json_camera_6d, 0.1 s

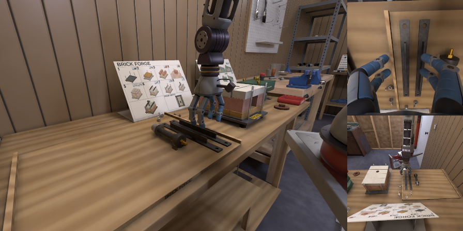R 114 15 559, 1 94 33, -75 23 -62, 68, tips 18 -42 146, 18 42 146, -18 42 146, -18 -42 146. Base. Camera 1096, -1 -94 -34
{"arm": {"position": [0.114, 0.015, 0.559], "rotation": [0.659, 0.244, -0.712, -0.752, 0.226, -0.619], "gripper": 0.068, "thumb": [0.018, -0.042, 0.146], "index": [0.018, 0.042, 0.146], "middle": [-0.018, 0.042, 0.146], "ring": [-0.018, -0.042, 0.146]}, "base": [0.000, 0.000, 0.000]}

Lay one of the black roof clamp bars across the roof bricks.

{"arm": {"position": [0.112, 0.015, 0.561], "rotation": [0.658, 0.244, -0.712, -0.753, 0.225, -0.618], "gripper": 0.067, "thumb": [0.019, -0.042, 0.146], "index": [0.018, 0.041, 0.146], "middle": [-0.018, 0.042, 0.146], "ring": [-0.018, -0.042, 0.146]}, "base": [0.000, 0.000, 0.000]}
